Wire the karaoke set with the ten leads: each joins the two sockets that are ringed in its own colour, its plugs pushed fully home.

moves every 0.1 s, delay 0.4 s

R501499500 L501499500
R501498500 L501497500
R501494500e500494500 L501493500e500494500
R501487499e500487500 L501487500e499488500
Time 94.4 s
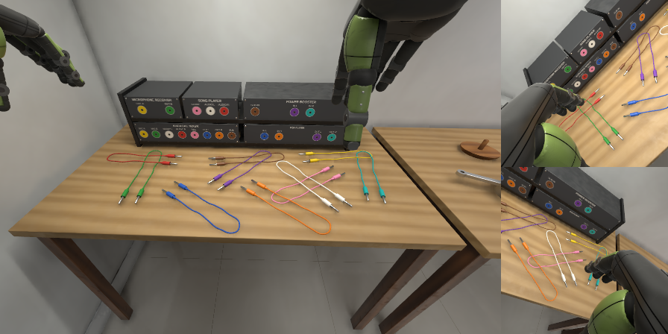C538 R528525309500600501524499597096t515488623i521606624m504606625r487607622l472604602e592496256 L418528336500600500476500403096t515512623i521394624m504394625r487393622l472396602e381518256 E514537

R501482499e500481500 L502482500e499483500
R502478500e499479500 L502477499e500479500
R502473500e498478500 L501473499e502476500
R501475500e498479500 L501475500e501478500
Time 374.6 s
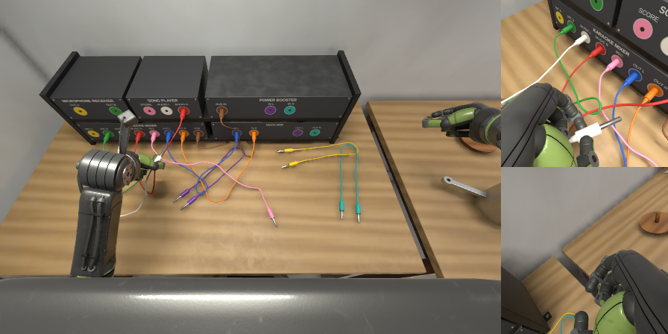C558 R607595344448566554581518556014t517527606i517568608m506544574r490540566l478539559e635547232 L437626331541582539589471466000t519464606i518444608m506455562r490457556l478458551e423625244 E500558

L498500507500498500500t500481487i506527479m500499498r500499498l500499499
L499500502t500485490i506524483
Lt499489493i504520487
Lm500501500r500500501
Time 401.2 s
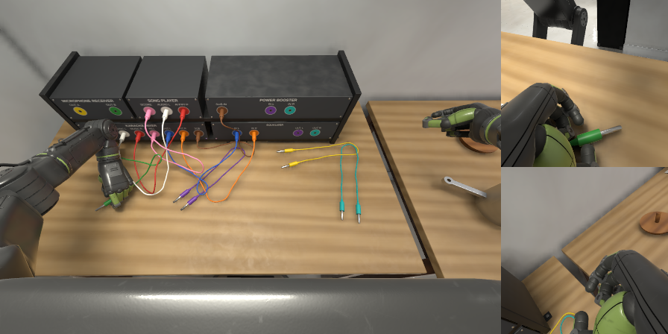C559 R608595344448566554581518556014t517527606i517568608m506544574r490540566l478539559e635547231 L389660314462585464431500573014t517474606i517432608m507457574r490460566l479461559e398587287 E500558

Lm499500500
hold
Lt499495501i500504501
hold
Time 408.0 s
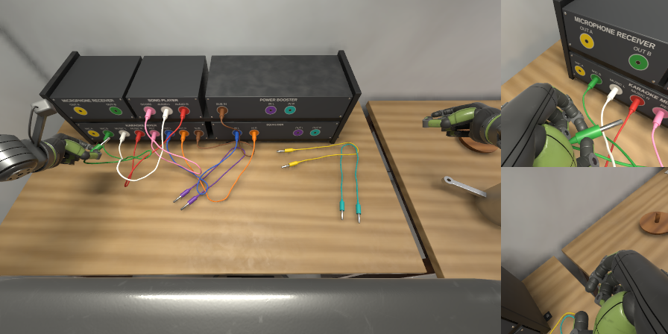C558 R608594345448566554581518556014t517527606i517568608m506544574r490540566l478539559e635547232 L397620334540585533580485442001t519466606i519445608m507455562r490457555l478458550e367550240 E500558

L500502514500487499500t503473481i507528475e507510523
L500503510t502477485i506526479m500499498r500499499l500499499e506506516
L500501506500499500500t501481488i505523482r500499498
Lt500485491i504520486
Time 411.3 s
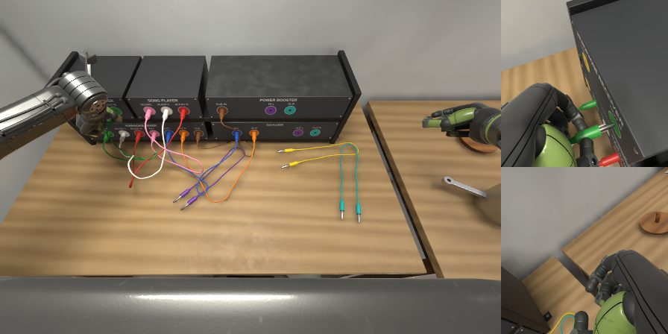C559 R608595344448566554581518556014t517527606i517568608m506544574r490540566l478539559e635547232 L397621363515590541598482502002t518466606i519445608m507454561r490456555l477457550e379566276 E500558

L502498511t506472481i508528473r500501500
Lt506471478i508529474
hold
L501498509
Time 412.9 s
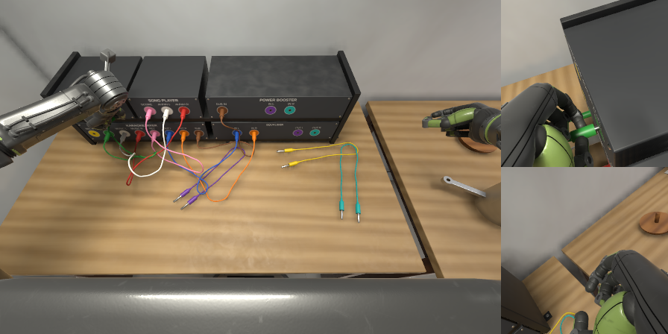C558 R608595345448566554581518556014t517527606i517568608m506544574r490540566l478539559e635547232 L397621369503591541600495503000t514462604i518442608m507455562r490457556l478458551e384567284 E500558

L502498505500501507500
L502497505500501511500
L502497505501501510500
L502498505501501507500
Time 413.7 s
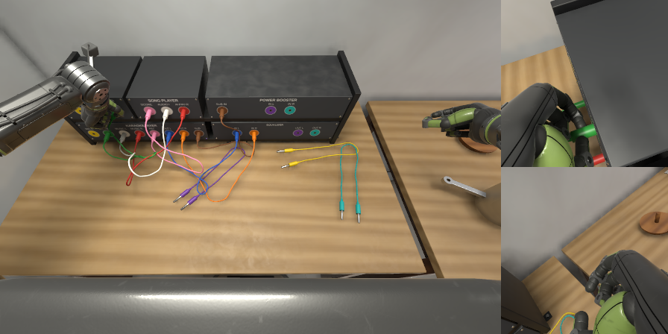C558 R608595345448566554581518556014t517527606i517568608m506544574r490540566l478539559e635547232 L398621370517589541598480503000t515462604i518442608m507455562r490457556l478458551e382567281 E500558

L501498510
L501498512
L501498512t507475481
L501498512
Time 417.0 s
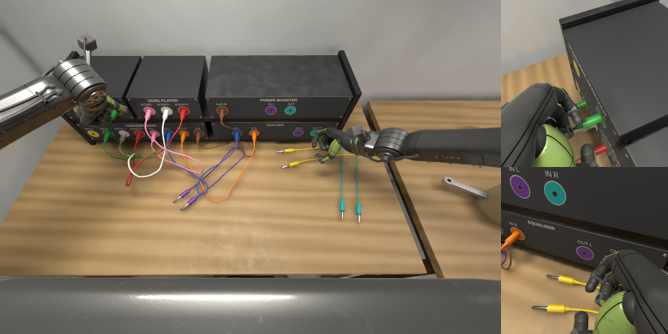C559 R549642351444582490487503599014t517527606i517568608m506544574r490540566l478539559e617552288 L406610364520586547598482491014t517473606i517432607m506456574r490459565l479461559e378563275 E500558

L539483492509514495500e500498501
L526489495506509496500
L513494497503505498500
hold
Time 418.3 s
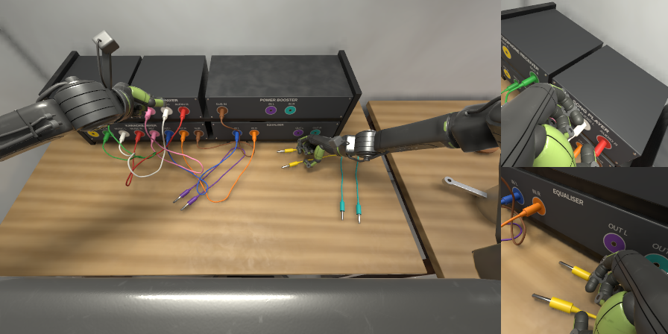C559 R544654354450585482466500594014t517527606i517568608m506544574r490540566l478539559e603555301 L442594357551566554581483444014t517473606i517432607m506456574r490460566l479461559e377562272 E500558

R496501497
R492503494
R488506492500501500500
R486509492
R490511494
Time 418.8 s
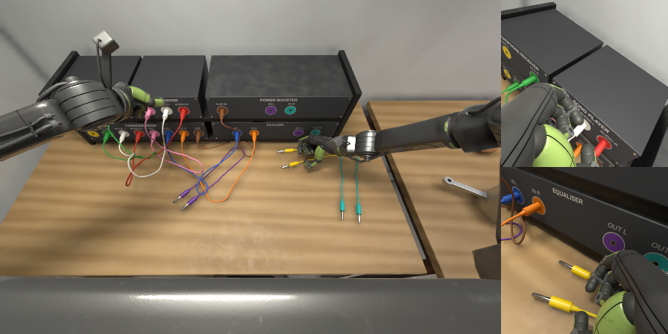C559 R544654354450585482466500594014t517527606i517568608m506544574r490540566l478539559e603555301 L442594358551566554581483444014t517473606i517432607m506456574r490460566l479461559e377562272 E500558

R496511497
R499508498500500500500
R499505499
hold
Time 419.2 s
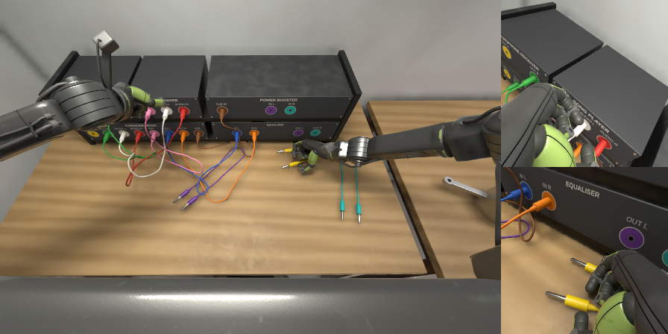C559 R539657351450585482467500594014t517527606i517568608m506544574r490540566l478539559e604560299 L442594358551566554581483444014t517473606i517432607m506456574r490460566l479461559e377562272 E500558

R500503498
hold
Rt500500501
Rt500505501i500496501
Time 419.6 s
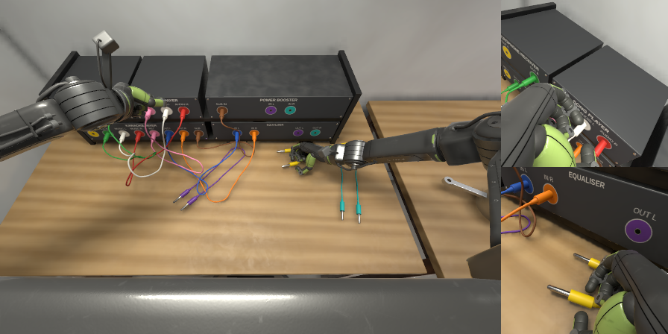C559 R538661351450585483467500594014t517526606i517567607m506544574r490540566l478539559e603564300 L442594358551566554581483444014t517473606i517432607m506456574r490460566l479461559e377562272 E500558

hold
Ri500496500
Rt500503500i501495500
Ri501495500
hold
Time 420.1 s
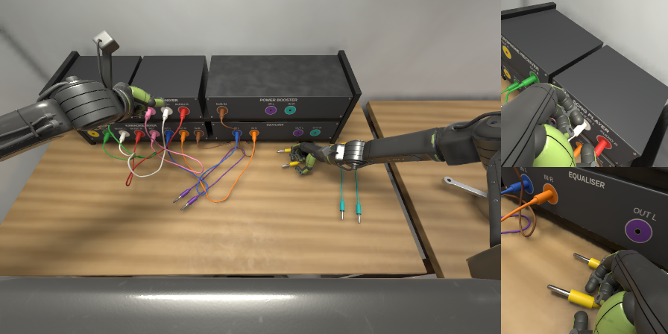C559 R538661351450585483467500594014t518527606i517567607m506544574r490540566l478539559e603564300 L442594358551566554581483444014t517473606i517432607m506456574r490460566l479461559e377562273 E500558

Rt499502500i500496500
Rt499503500i500496500
Rt499503500i500496500
Rt499500500i500500501
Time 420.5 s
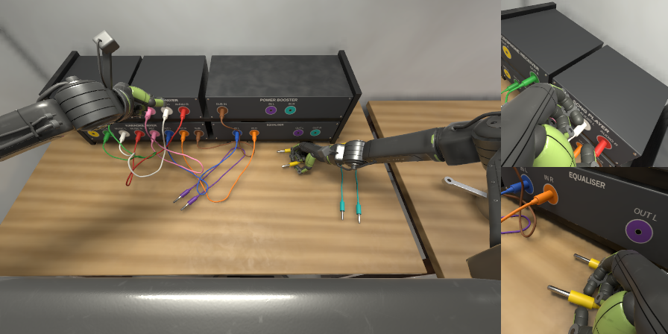C559 R538661351450585483467500594006t518531606i518561607m506543574r490540566l478539559e603564300 L442594358551566554581483444014t517473606i517432607m506456574r490460566l479461559e377562272 E500558

Rt499502499i500498499m500500499r500500499
Rt500504498i501496498m500500497r500500497l501500497
hold
Rm500500497r500500497
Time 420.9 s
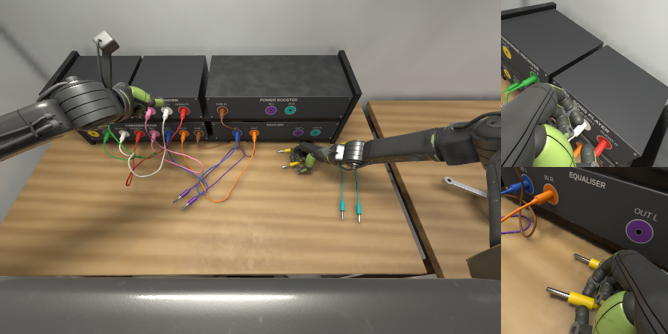C559 R538661351450585483467500594003t518533607i518558608m506544574r490540566l478539559e603564300 L442594358551566554581483444014t517473606i517432607m506456574r490460566l479461559e377562272 E500558

Rm500500497r500500497l501500498
hold
Rm500500497r500500497l500500498
R501501498t500506498i501494498m500500497r500501498l500501498
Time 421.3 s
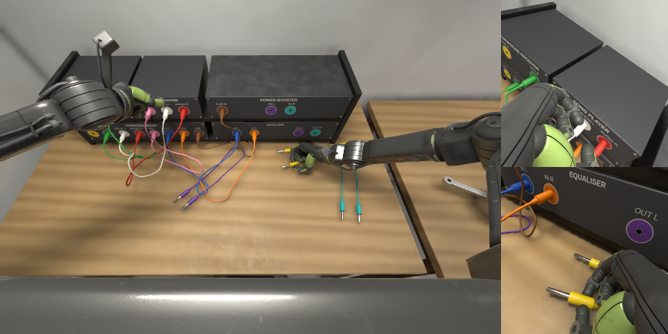C559 R538661351450585483467500594002t518533606i519558607m506544572r490540564l479539558e603564300 L442594358551566554581483444014t517473606i517432607m506456574r490460566l479461559e377562272 E500558

R501499498t501516491i503485491
R501496498t503526483i505477483l500501499
R501487498500501500500t504528479i506475479m500501498r500501498l500501499
R502477499500502501500t503525483i505477483m500500497r500501497l500501498
R506463498500505501500t502521487i504480487m500500497
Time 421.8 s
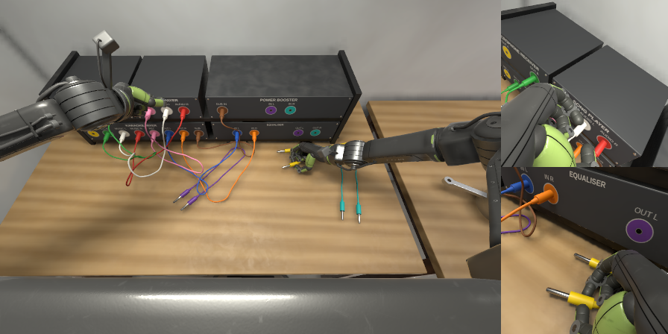C559 R538661351450585482467500594001t519534606i519557607m506544567r490540560l479540554e603564300 L442594358551566554581483444014t517473606i517432607m506456574r490460566l479461559e377562272 E500558

R509451496500507502500t501516491i503484491m500500497r500501497l500501498
R511442495500509502500t501515491m500501498l500501498
R513439494499510502500t502519488i504481488r499501499
R513437494499511503500t503522486i504479485r499501500
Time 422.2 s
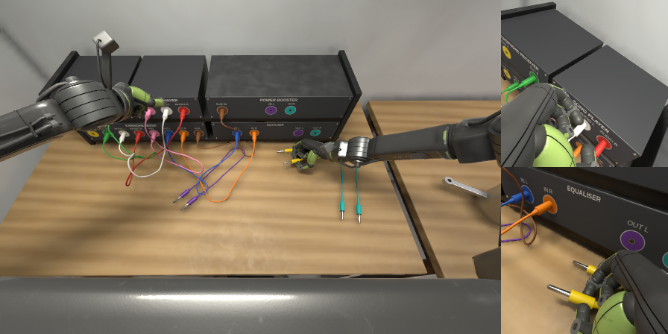C559 R539654350449585484469500595000t519536605i519557607m506544564r490541557l478541552e606560298 L442594357551566554581483444014t517473606i517432607m506456574r490460566l479461559e377562272 E500558

R512437494499511503500t503525483i505477482l500500501e521471467
R512437494499511503500t504527480i506475480m500500501e520482464
R512437494499510502500t505529477i507473477e520496462
R512437494500510502500e516502466
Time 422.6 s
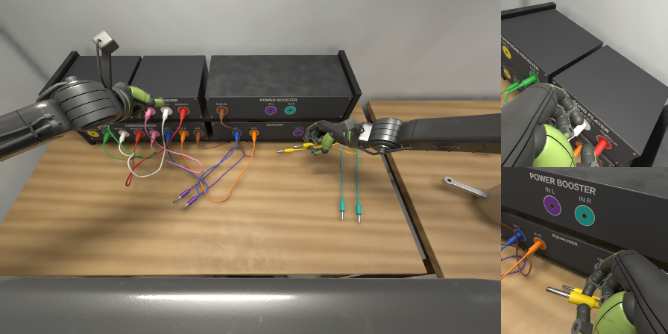C559 R544629349445583491484500599000t518536606i519557607m506545562r490542555l478542550e618548287 L442594358551566554581483444014t517473606i517432607m506456574r490460566l479461559e376562272 E500558

R513437494500510502500e512496470
R513437495500510502500t504528478
R513437495500511502500
R513436496500511502500
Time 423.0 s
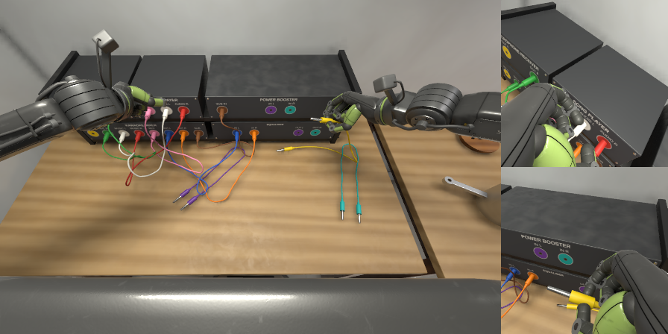C559 R550600348441581500501500600000t518536605i519557607m506545563r490543556l478542551e628540271 L442594358551566554581483444014t517473606i517432607m506456574r490460566l479461559e377562272 E500558

R513436496500511502500 L500499499
R513436496501510502500
R514437495501510502500e498484495
R514437495500511502500
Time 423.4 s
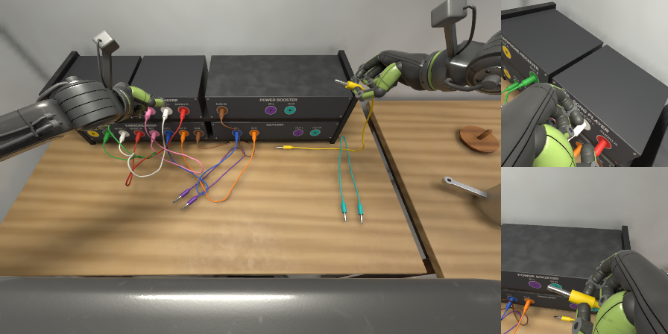C559 R555576346440579510515500599000t518537605i519557607m506545563r490543556l478542551e632539259 L442594358551566554581483444014t517473606i517432607m506456574r490460566l479461559e377562272 E500558

R513437495501511502500
R512439495501510502500
R512443496501510502500
R509456497501508501500t504525481i506474479e493479502
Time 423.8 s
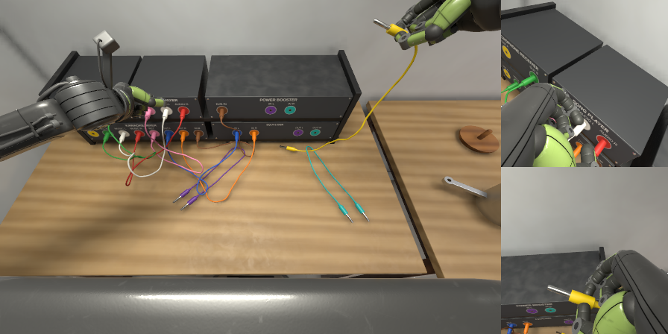C559 R562545345440577521533500594000t518537605i519557607m506545563r490543556l478542551e632534255 L442594358551566554581483444014t517473606i517432607m506456574r490460566l479461559e377562273 E500558

R505472497500505500500t504523484i506476482
R502486498t504526481i506474479
Rt505528478i507473477
R500499499t504525481i506475480m500501499r500501499l500500499
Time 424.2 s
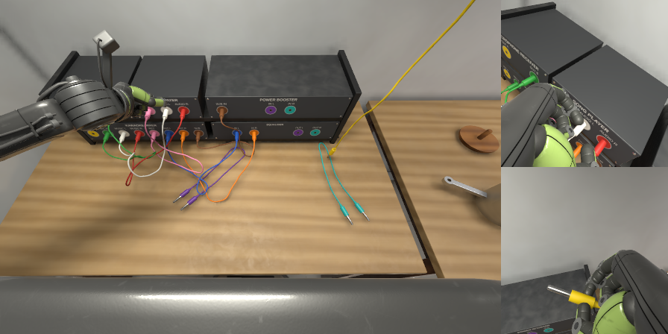C559 R568520343441575532547500588000t518537605i519557607m506545563r490543556l478542551e629525257 L442594358551566554581483444014t517473606i517432607m506456574r490460566l479461559e377562273 E500558

Rt503522486i505477484m500501498r500501498l500500498
Rt502518489i504481487l500501498
Rt501514492i503484491r500501499l500500499
Rt502513492i503485491l501500501
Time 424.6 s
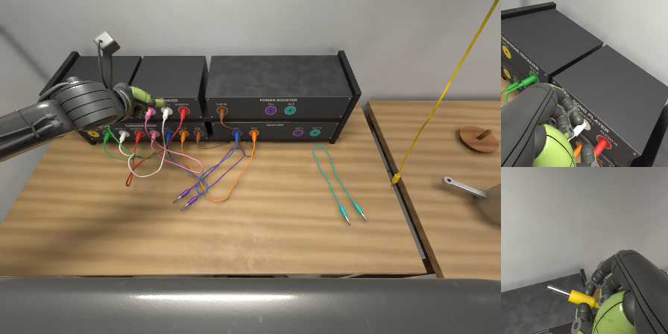C559 R569515343442575533550500587000t518537605i519557607m506545563r490543556l478542551e628521257 L442594358551566554581483444014t517473606i517432607m506456574r490460566l479461559e377562273 E500558

hold
R499499499t502514492m500499501r500500501l501499501
hold
hold
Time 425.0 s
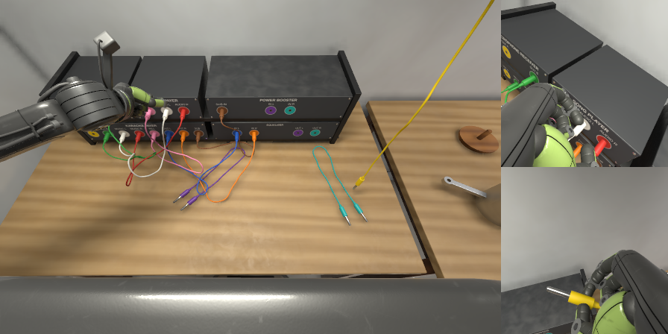C559 R569515343442575533550500587001t518536606i519557607m506546561r490544554l477543549e628521257 L442594358551566554581483444014t517473606i517432607m506456574r490460566l479461559e377562273 E500558

hold
hold
hold
hold
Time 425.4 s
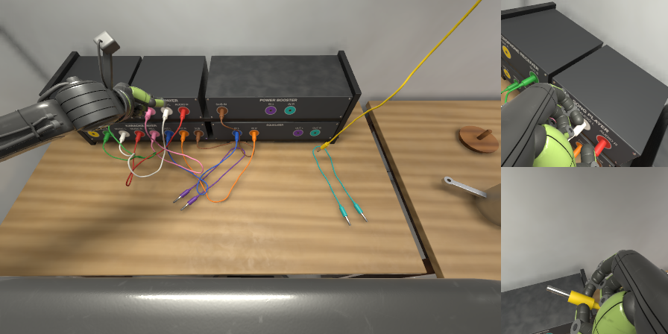C559 R568515343442575533550500587001t518535606i519557607m506545562r490544555l478542550e628521257 L442594358551566554581483444014t517473606i517432607m506456574r490460566l479461559e377562273 E500558

hold
hold
hold
hold
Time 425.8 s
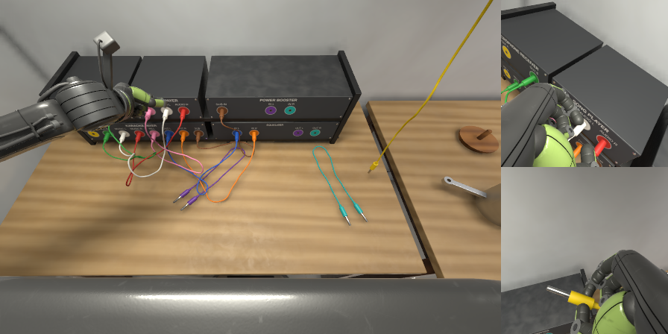C559 R568515343442575533550500587001t518535606i519557607m506545562r490544555l478542550e628521257 L442594358551566554581483444014t517473606i517432607m506456574r490460566l479461559e377562273 E500558

hold
hold
hold
hold
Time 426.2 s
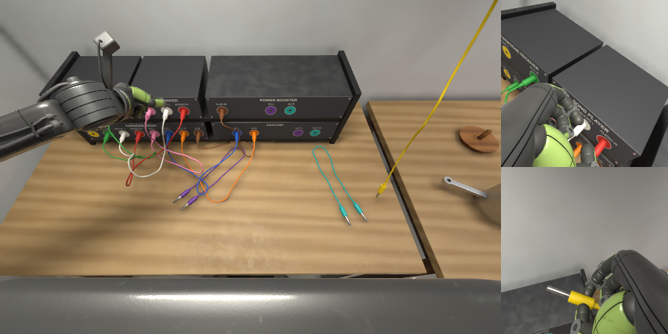C559 R568515343442575533550500587001t518535606i519557607m506545562r490544555l478542550e628521257 L442594358551566554581483444014t517473606i517432607m506456574r490460566l479461559e377562273 E500558

hold
hold
hold
hold
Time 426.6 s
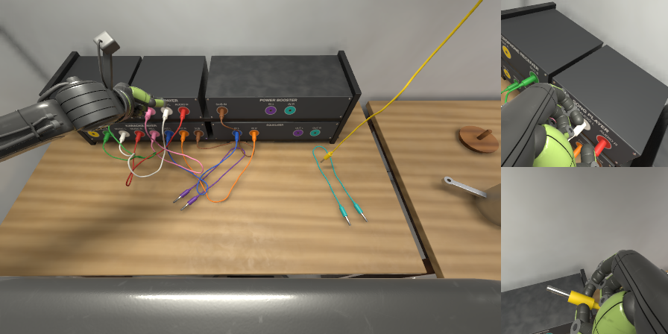C559 R568515343442575533550500587001t518535606i519557607m506545562r490544555l478542550e628521257 L442594358551566554581483444014t517473606i517432607m506456574r490460566l479461559e377562273 E500558

hold
hold
hold
hold
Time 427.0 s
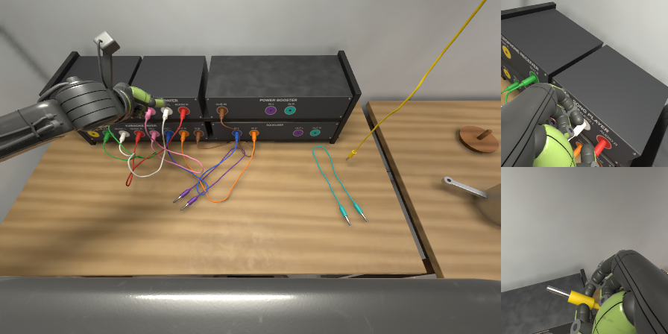C559 R568515343442575533550500587001t518535606i519557607m506545562r490544555l478542550e628521257 L442594358551566554581483444014t517473606i517432607m506456574r490460566l479461559e377562273 E500558

hold
hold
hold
hold
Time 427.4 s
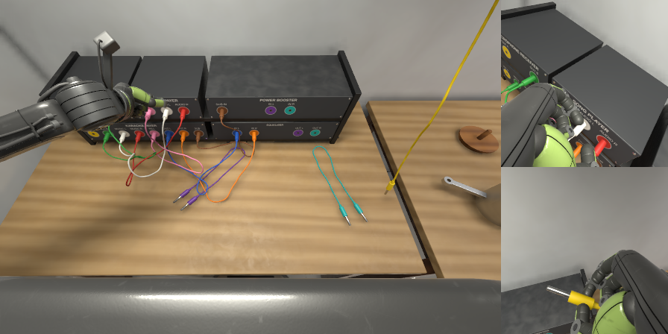C559 R568515343442575533550500587001t518535606i519557607m506545562r490544555l478542550e628521257 L442594358551566554581483444014t517473606i517432607m506456574r490460566l479461559e377562273 E500558

hold
hold
hold
hold
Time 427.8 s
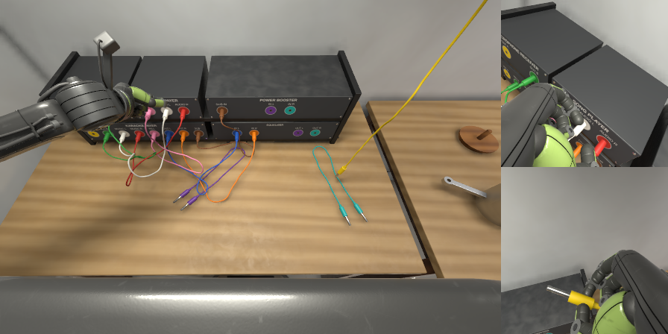C559 R568515343442575533550500587001t518535606i519557607m506545562r490544555l478542550e628521257 L442594358551566554581483444014t517473606i517432607m506456574r490460566l479461559e377562273 E500558

hold
hold
hold
hold
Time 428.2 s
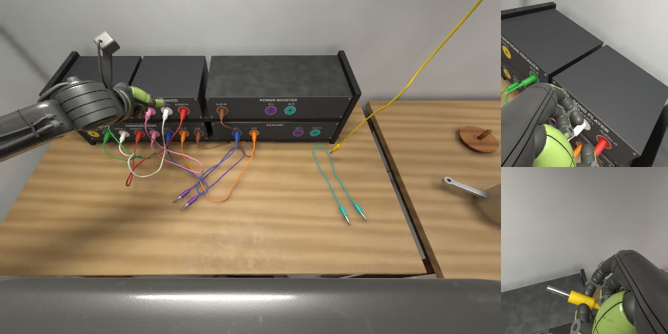C559 R568515343442575533550500587001t518535606i519557607m506545562r490544555l478542550e628521257 L442594358551566554581483444014t517473606i517432607m506456574r490460566l479461559e377562273 E500558

hold
hold
hold
hold
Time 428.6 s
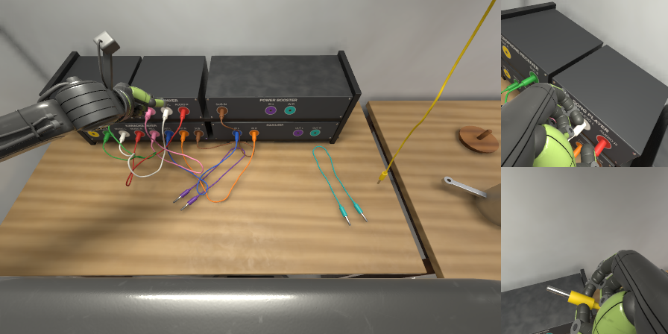C559 R568515343442575533550500587001t518535606i519557607m506545562r490544555l478542550e628521257 L442594358551566554581483444014t517473606i517432607m506456574r490460566l479461559e377562273 E500558

hold
hold
hold
hold
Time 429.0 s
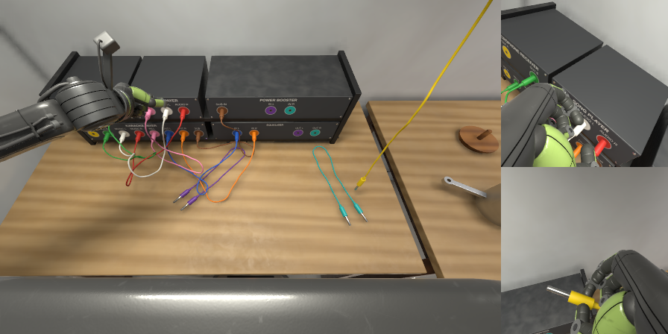C559 R568515343442575533550500587001t518535606i519557607m506545562r490544555l478542550e628521257 L442594358551566554581483444014t517473606i517432607m506456574r490460566l479461559e377562273 E500558

hold
Rt501514494i503485490m500500501l500500501
hold
hold
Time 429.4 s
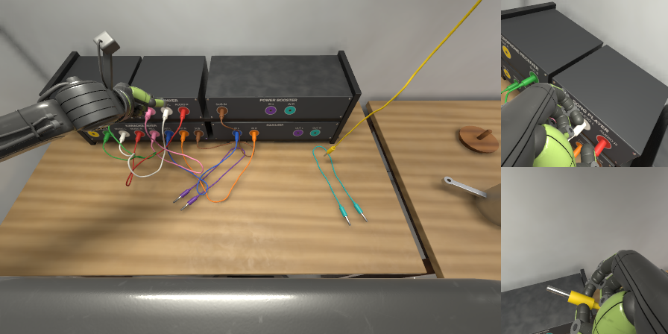C559 R568515343442575533550500587001t518535606i519557607m506545562r490544555l478542550e628521257 L442594358551566554581483444014t517473606i517432607m506456574r490460566l479461559e377562273 E500558

hold
hold
hold
Rt503515492
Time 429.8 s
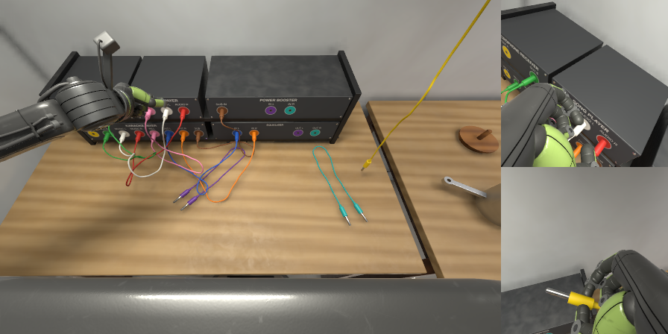C559 R568515343442575533550500587001t517535606i519556607m506545562r490544555l478542551e628521257 L442594358551566554581483444014t517473606i517432607m506456574r490460566l479461559e377562273 E500558

hold
hold
hold
hold
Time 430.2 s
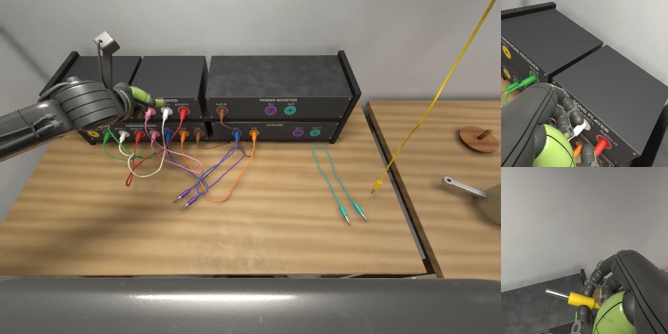C559 R568515343442575533550500587001t517535607i519556607m506545563r490544555l478542551e628521257 L442594358551566554581483444014t517473606i517432607m506456574r490460566l479461559e377562273 E500558

hold
hold
hold
hold
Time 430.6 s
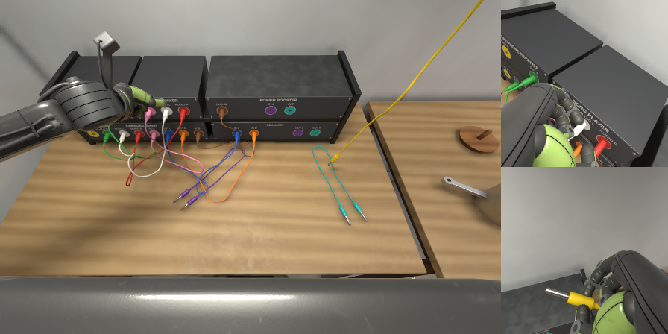C559 R568515343442575533550500587001t518534606i519556607m506545563r490544555l478542551e628521257 L442594358551566554581483444014t517473606i517432607m506456574r490460566l479461559e377562273 E500558

hold
hold
hold
hold
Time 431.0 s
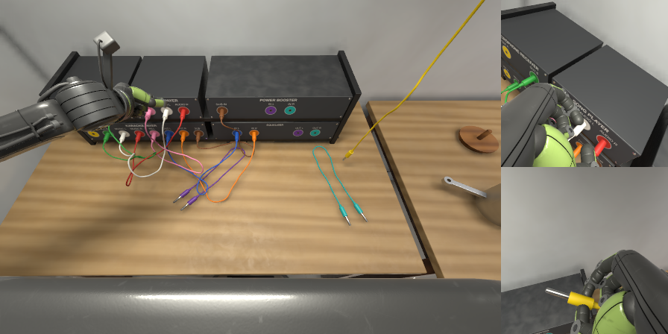C559 R568515343442575533550500587001t518535606i519556607m506545563r490544555l478542551e628521257 L442594358551566554581483444014t517473606i517432607m506456574r490460566l479461559e377562273 E500558

hold
hold
hold
hold
